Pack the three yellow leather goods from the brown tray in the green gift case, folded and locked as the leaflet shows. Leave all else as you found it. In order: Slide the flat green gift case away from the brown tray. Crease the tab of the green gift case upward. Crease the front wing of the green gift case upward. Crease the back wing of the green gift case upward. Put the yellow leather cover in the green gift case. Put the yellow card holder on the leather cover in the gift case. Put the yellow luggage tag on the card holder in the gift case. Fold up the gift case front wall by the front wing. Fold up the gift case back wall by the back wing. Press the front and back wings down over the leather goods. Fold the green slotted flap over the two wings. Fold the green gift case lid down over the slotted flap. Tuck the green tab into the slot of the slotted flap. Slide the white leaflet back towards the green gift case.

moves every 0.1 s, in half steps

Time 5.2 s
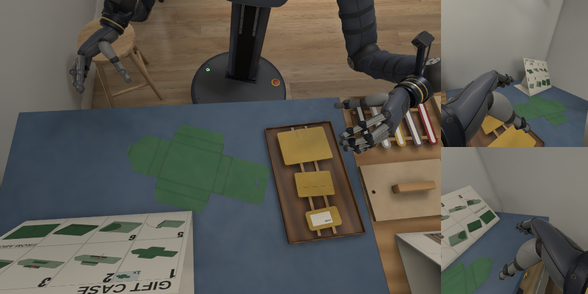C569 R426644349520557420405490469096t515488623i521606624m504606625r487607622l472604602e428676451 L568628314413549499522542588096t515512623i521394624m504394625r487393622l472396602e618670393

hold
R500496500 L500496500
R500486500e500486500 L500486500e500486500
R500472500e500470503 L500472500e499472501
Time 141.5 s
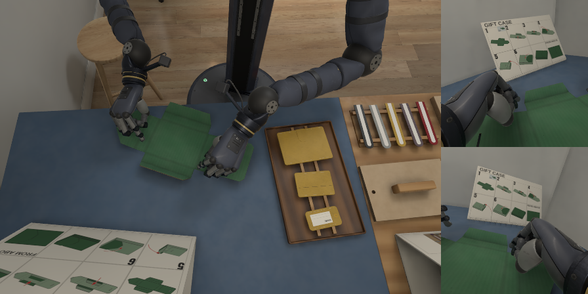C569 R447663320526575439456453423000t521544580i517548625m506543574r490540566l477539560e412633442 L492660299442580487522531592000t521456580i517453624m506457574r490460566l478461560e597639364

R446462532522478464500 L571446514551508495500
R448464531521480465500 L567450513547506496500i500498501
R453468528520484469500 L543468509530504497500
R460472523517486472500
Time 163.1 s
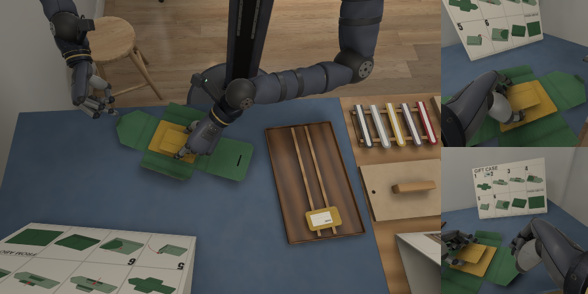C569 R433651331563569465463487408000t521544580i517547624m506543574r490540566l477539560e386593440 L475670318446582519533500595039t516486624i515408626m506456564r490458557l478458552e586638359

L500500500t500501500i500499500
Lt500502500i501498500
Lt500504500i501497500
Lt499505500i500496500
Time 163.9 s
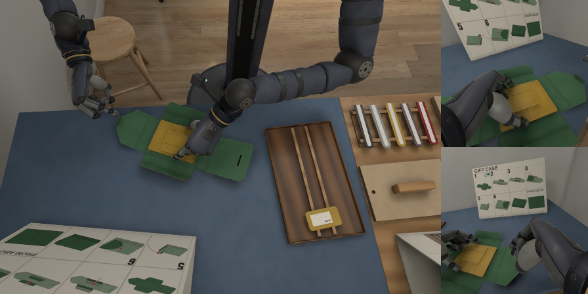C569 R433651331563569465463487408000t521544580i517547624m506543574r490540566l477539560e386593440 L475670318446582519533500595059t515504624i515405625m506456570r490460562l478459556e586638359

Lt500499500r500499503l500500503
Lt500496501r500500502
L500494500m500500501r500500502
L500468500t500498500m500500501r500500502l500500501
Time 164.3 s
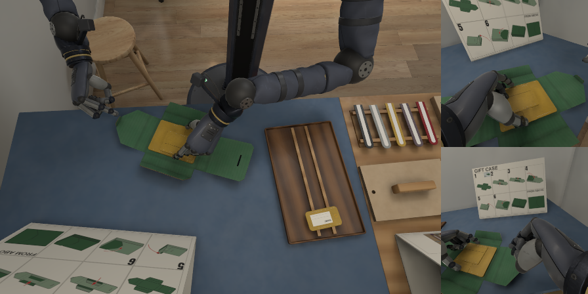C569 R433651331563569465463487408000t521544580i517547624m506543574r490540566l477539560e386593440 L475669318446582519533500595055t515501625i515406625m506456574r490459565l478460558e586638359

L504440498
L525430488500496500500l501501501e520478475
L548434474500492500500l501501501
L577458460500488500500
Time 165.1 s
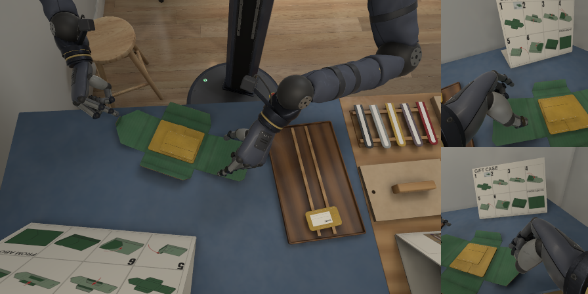C569 R433651331563569465463487408000t521544580i517547624m506543574r490540566l477539560e386593440 L507653301443582509515500599055t515501624i515406625m506456574r490459566l479461559e608628357

L612498440500482500500
L612500440500482500500
L611498441500482500500
L611498441500482500500
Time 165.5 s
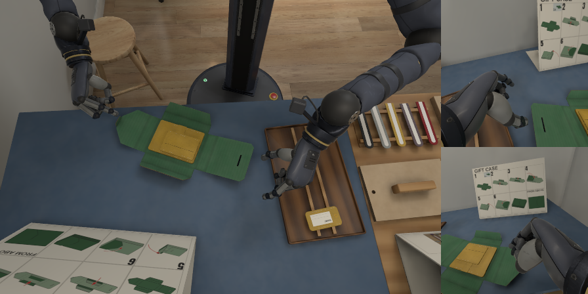C569 R433651331563569465463487408000t521544580i517547624m506543574r490540566l477539560e386593440 L532653288442582501501500600055t515501624i515406625m506456574r490459566l479461559e623620361

L612498443500482500500e550454513
L613498441500482500500
L612498440499482499500
L611498441499482499500
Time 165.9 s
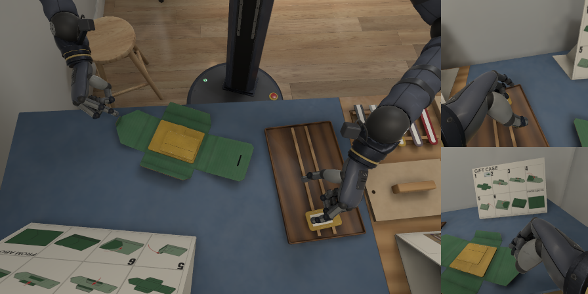C569 R433651331563569465463487408000t521544580i517547624m506543574r490540566l477539560e386593440 L557652274443582493487500599055t515501624i515406625m506456574r490459566l479461559e633611364

L605498444500482500500
L568498464500488500500
L524500489
L501500499
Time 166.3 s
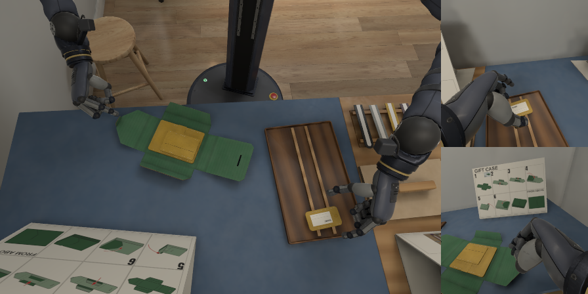C569 R433651331563569465463487408000t521544580i517547624m506543574r490540566l477539560e386593440 L569652268443582489481500598055t515501624i515406625m506456574r490459566l479461559e636607365

hold
L499504501t500496500i500503500
L500532500t500494500i500505500
L499562499t500494500i500505500
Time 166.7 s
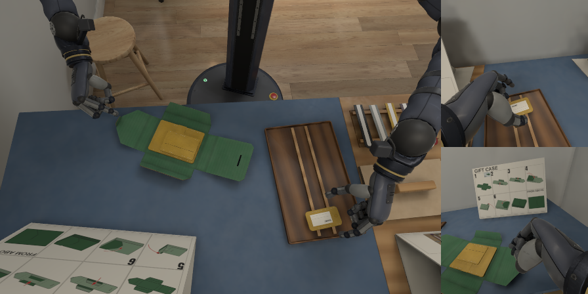C569 R433651331563569465463487408000t521544580i517547624m506543574r490540566l477539560e386593440 L569657267443582489481500598049t515497624i515410625m506456574r490459566l479461559e635608365

L499570499t500494500i500505500
L499560499500498500500t500495500i500505500
L500546500t501481499i501518499m500500498r500500498l500500498
L501536501t500495500i500505500m500500499r500501500l500501500
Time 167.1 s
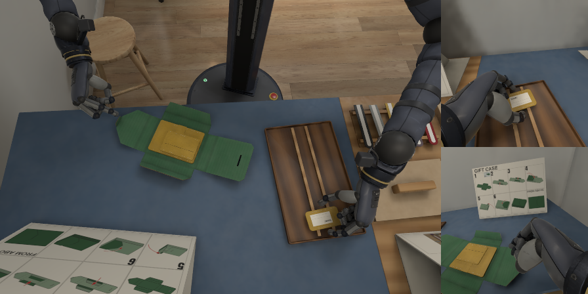C569 R433651331563569465463487408000t521544580i517547624m506543574r490540566l477539560e386593440 L569669267443582489480500598030t515484624i516422625m506456573r490459565l479461558e631614365

L500520500t500503500i500497500m500500501l500500501
Lt499510500i499490500m500500501r500500501
Li499494500m500500501
L500500500
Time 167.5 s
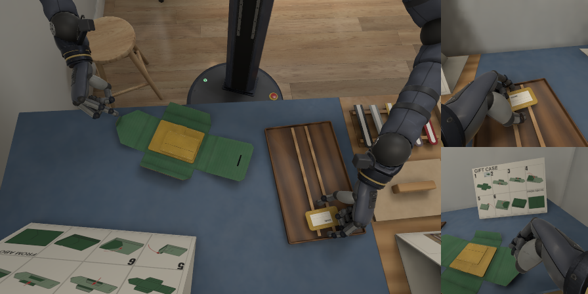C569 R433651331563569465463487408000t521544580i517547624m506543574r490540566l477539560e386593440 L569671267443582488480500598042t515492624i515414625m506456574r490460566l479461560e631615365

Li500501500
Lt500501500i500501500
hold
L499500501
Lt500499500
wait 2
Lt500492500i500508500
Lt500488500i500512500
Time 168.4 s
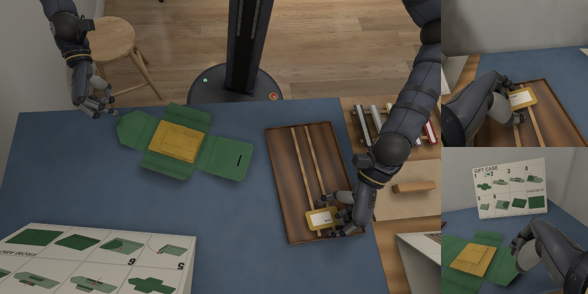C569 R433651331563569465463487408000t521544580i517547624m506543574r490540566l477539560e386593440 L569671267443582488480500598037t515489624i515418625m506456574r490460566l479461560e631615365

Lt500488500i500512500
Lt499500500i500501500
Lt500497500i501504499m500500499r500500499l500500499
Lt500495499i501506499m500500497r500500497l501500497
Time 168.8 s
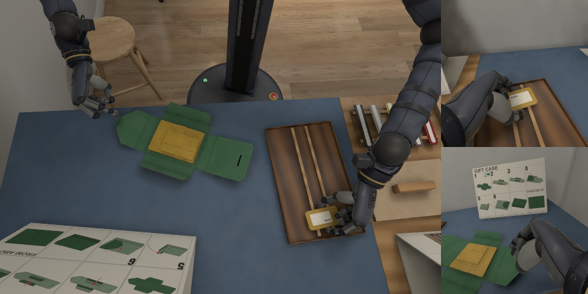C569 R433651331563569465463487408000t521544580i517547624m506543574r490540566l477539560e386593440 L569671267443582488480500598029t515484624i515424625m506456574r490460565l478461559e631615365

Lt500493499i501508499
Lt500493499m500500497r500500497
Lt500493499m500500497r500500497l500500498
Lm500500497l500500498
Lm500500497r500500497l500500498
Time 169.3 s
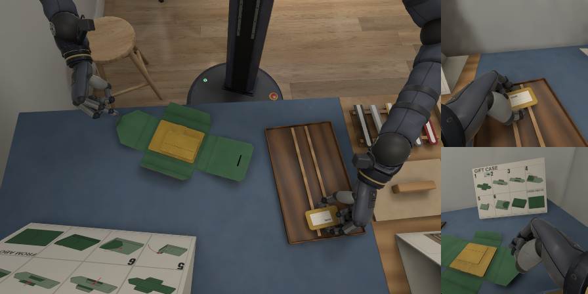C569 R433651331563569465463487408000t521544580i517547624m506543574r490540566l477539560e386593440 L569671267443582489480500598028t516484624i515425625m506456569r490460561l479460555e631615365

L500486500m500500497r500500497l500499498e507488495
L500460500
L494440503500502500500m500500497r500499498l500499498
L477432514500504500500
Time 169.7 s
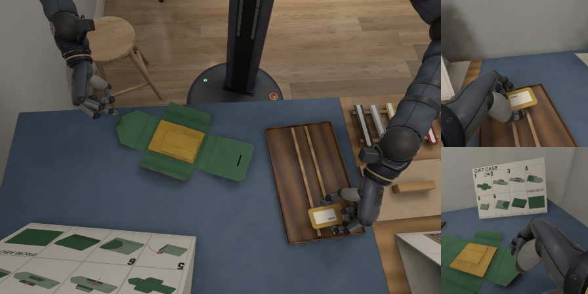C569 R433651331563569465463487408000t521544580i517547624m506543574r490540566l477539560e386593440 L568661268443582489481500598028t515483624i515425625m506456565r490459558l478459553e633611365

L452442526500508500500
L421466542500514500500m500499499r499498499
L400486553500520500500
L394494557500520500500
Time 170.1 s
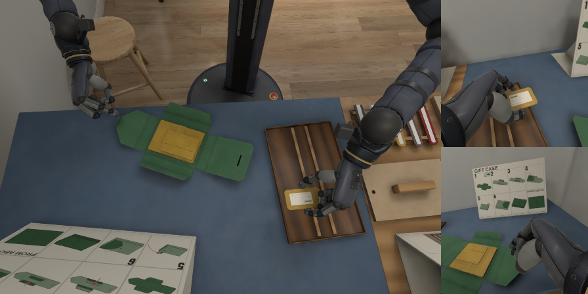C569 R433651331563569465463487408000t521544580i517547624m506543574r490540566l477539560e386593440 L549655278443582495492500600028t515483624i515425625m506455564r490458557l478459552e632613364

L394494557500520500500
L394496557501520501500e462528482
L394496557501520501500e457528479
L394494557500520500500e448532480
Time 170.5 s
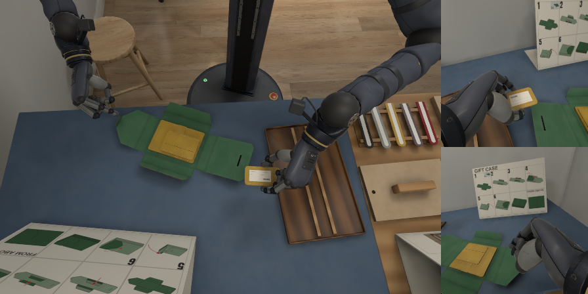C569 R433651331563569465463487408000t521544580i517547624m506543574r490540566l477539560e386593440 L526654291442582504507500600028t515483624i515425625m506455564r490458557l478459552e623619360

L394494557500518500500e442534480
L394494557500518500500
L394494557500520500500
L394494557500520500500
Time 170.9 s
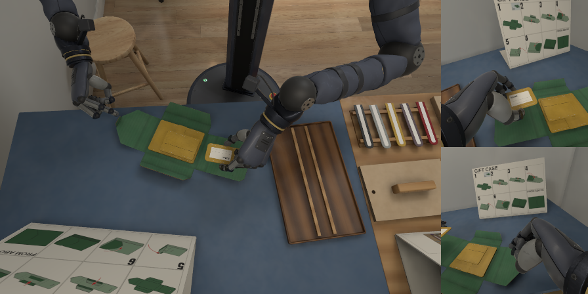C569 R433651331563569465463487408000t521544580i517547624m506543574r490540566l477539560e386593440 L502652304444582512522500598028t515483624i515425625m506455564r490458557l478459552e609627356

L396498554500518500500
L399506554500516500500e426522486
L412520549500512500500
L430542539500508500500
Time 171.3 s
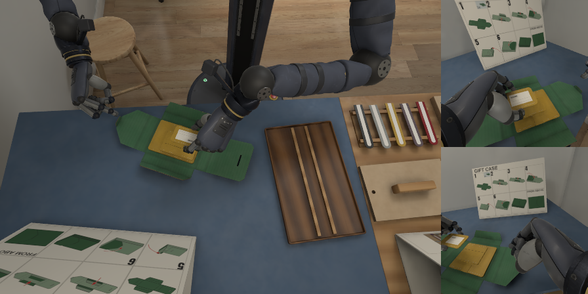C569 R433651331563569465463487408000t521544580i517547624m506543574r490540566l477539560e386593440 L481656316446582519532500595028t515483624i515425625m506455564r490458557l478459552e593632353

L454544526
L481524512
hold
hold
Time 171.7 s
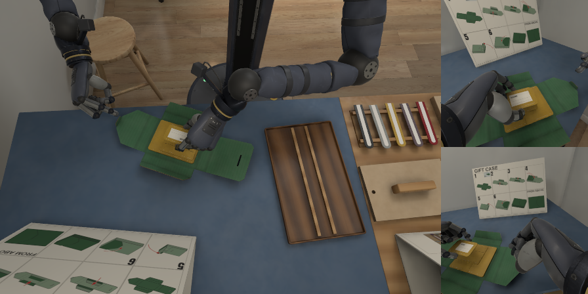C569 R433651331563569465463487408000t521544580i517547624m506543574r490540566l477539560e386593440 L477660318446582519533500594028t515483624i515425625m506455564r490458557l478459552e587636356

hold
L500520500
L500540500
L501542501
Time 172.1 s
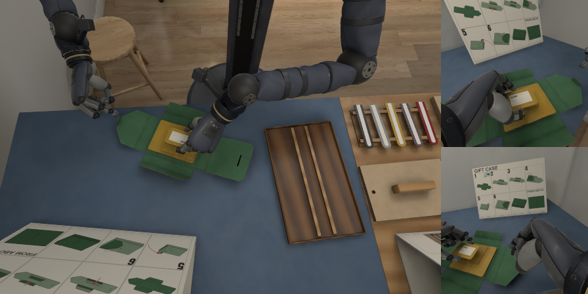C569 R433651331563569465463487408000t521544580i517547624m506543574r490540566l477539560e386593440 L477666318446582519533500594028t515483624i515425625m506455564r490458557l478459552e588637357

L501532501
L500516500
Lt501493499i500507499
hold
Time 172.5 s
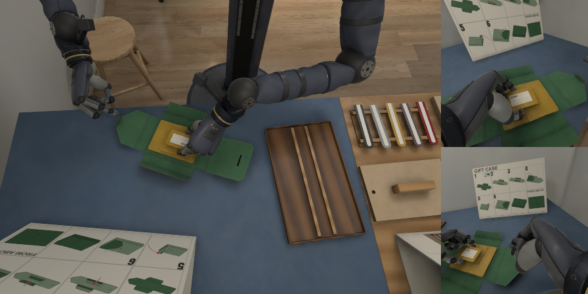C569 R433651331563569465463487408000t521544580i517547624m506543574r490540566l477539560e386593440 L477669318446582519533500594028t515483624i515425625m506455564r490458557l478459552e587638359

hold
Lt500496500i500503500
Lt499500500i501500500
Lt500502500i501498500
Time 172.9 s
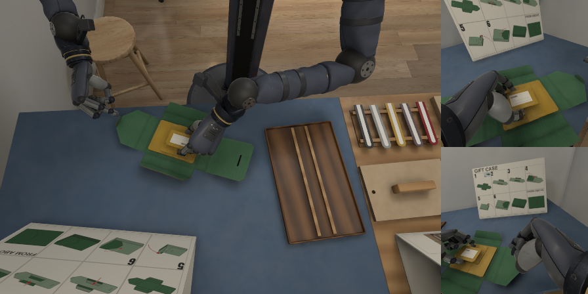C569 R433651331563569465463487408000t521544580i517547624m506543574r490540566l477539560e386593440 L477669318446582519533500595030t515484624i515424625m506455564r490458557l478459552e587638359

L500500500t500503500i500497500
Lt500504500i500496500
Lt500506500i499492500m500501503r500500502l500500502
Li500491500m500501506r500502503l500500503
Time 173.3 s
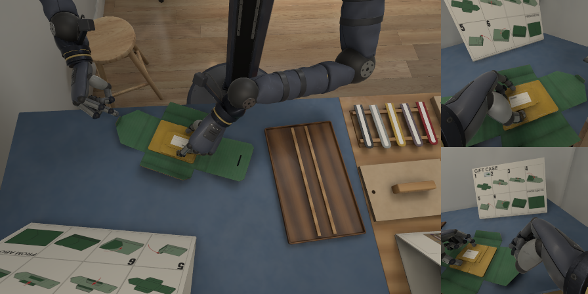C569 R433651331563569465463487408000t521544580i517547624m506543574r490540566l477539560e386593440 L477669318446582519533500595037t515489624i515418625m506456565r490458558l478459553e587638359

Li499492500m500500506r500503504l500501503
Lm500500506r500501503l500500503
Li500501500m500500505r500500502
Lr500500502l501500502
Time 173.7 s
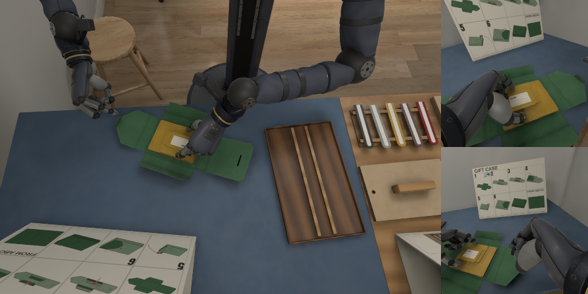C569 R433651331563569465463487408000t521544580i517547624m506543574r490540566l477539560e386593440 L477669318446582519533500595042t515491624i515413625m506456573r490459562l478459557e587638359

L500498500r500500502
L503484500r500500502
L507462498r500500502l500500501
L524448492r500500502e523480481
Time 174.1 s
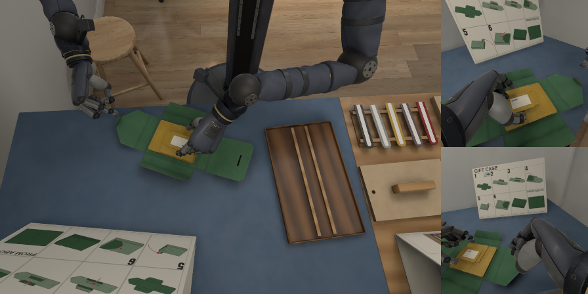C569 R433651331563569465463487408000t521544580i517547624m506543574r490540566l477539560e386593440 L478663318446582519533500595041t515492624i515414625m506456574r490460565l478460558e588637358

L545444484r500500502l500501501e544470478
L546456482e542474484
L524480492e522488493
Ll501500501
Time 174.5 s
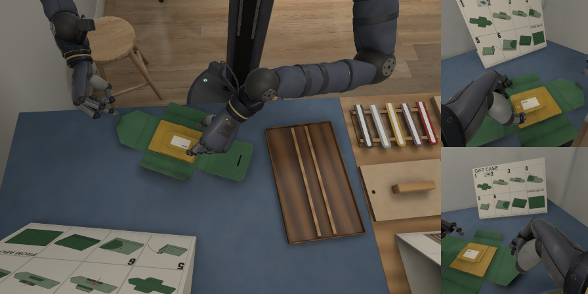C569 R433651331563569465463487408000t521544580i517547624m506543574r490540566l477539560e386593440 L485656315446582519533500595041t515492624i515414625m506456574r490460566l478461559e595632354

hold
hold
hold
hold
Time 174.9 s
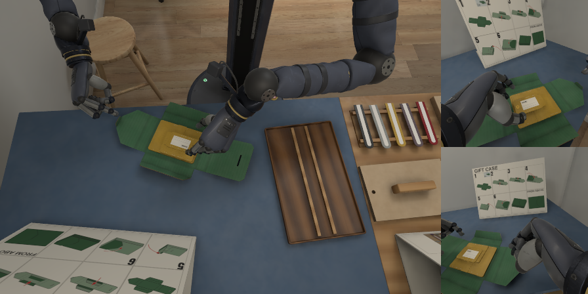C569 R433651331563569465463487408000t521544580i517547624m506543574r490540566l477539560e386593440 L485656315446582519533500595041t515492624i515414625m506456574r490460566l479461560e595632354

Lt511493502i500490499m500500505r500500501
L500500500t540472496i503472494m498490532r500502514l500501506
Lt554448480i507456483m497447551r497477546l497494528
Lt542431462i508460480m498402530r492426548l487461543
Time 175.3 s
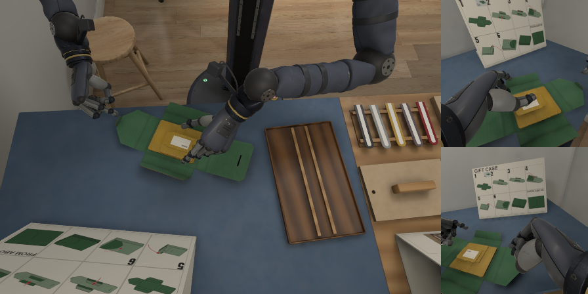C569 R433651331563569465463487408000t521544580i517547624m506543574r490540566l477539560e386593440 L485656315446582519533500595037t564457615i520379615m503429621r489454599l481459578e595632354

Lt504429453i509471479m500402495r493396514l479424523
Lt486451465i506485486l483425497
Lt487479485i503496496m501489492r500471486l494462490
Lt494498500i497511510m500507506r500497497l500489493
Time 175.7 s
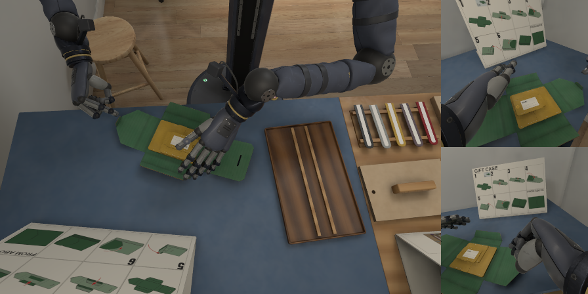C569 R433651331563569465463487408000t521544580i517547624m506543574r490540566l477539560e386593440 L485656315446582519533500595027t560398575i527359600m504353608r483362604l459385592e595632354

Lt497514511i491541527m499547520r501526515l501506505
Lt488528514i491571527m500588499r504568511l507538512
Lt477540508i495578513m502589467r507592477l516572492
Lt468543496i499552501m503556452r506570451l516567466
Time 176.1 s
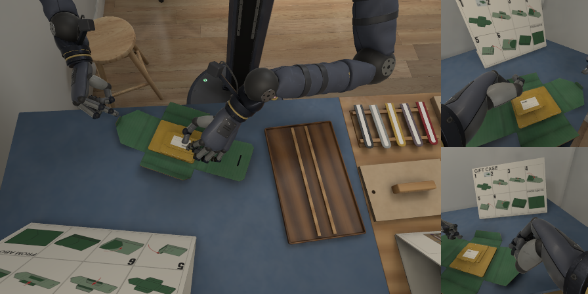C569 R433651331563569465463487408000t521544580i517547624m506543574r490540566l477539560e386593440 L485656315446582519533500595000t542430588i517438628m505448599r488447602l462446597e595632354

Lt475532492i500521497m502518467l519534457
Lt487517495i500504499r501505480l507506474
Li500499500m500501494r500501493
Lt498502499i500503499r500500496l500500497
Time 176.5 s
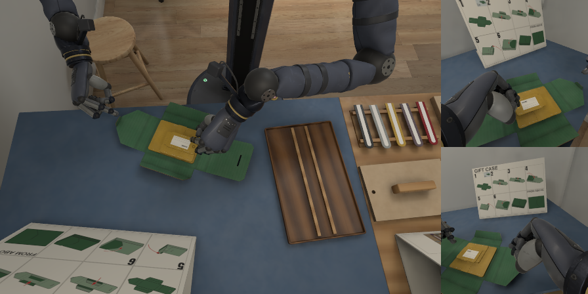C569 R433651331563569465463487408000t521544580i517547624m506543574r490540566l477539560e386593440 L485656315446582519533500595000t524454582i517451625m506456576r490460568l478462561e595632354

Rt500500507i499509503 Lt497502498
Rt498493527i497528504 Li500501500
Rt496470542i497544502l501500500
Rt495447535i499549498
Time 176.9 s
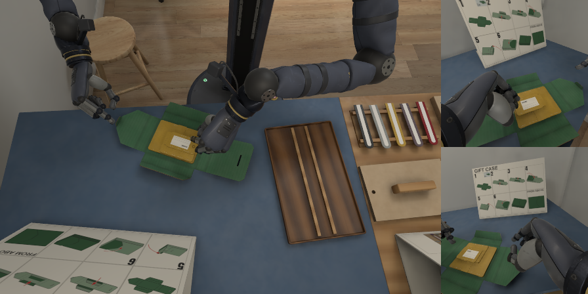C569 R433651331563569465463487408016t518529616i515577629m506544574r490540566l478539560e386593440 L485656315446582519533500595000t521456580i517452625m506457574r490460566l478461560e595632354

Rt496452517i500536495
Rt499470501
Rt499489497
Rt500496499
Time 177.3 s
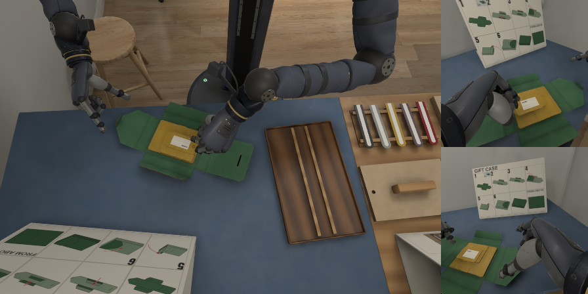C569 R433651331563569465463487408068t515489623i515602625m506543574r490540566l478539560e386593440 L485656315446582519533500595000t521456580i517452625m506457574r490460566l478461560e595632354

hold
Rt500499500i500504499
R527502503503502508500t500513501i500492500 L504504501493508505500
R572506507507502525500t500511501i500488500 L509512502481524509500
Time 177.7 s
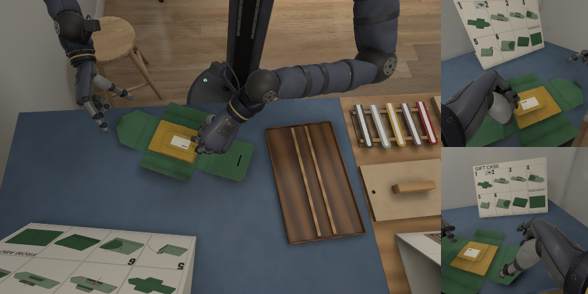C569 R437652332559573466463487408061t515495624i515598625m506543574r490540566l478539560e386594440 L485657315445581518538504593000t521456580i517452625m506457574r490460566l478461560e596632355

R602506510509504538500t500511501i500487498 L513518504474534511500
R609504508509506541500t500508497i500488488 L514520502472538513500
R609506508509504541500t500511491i501487483 L511520502471538514500
R608508509509504541500t500512485i501489486 L510520504471538514500
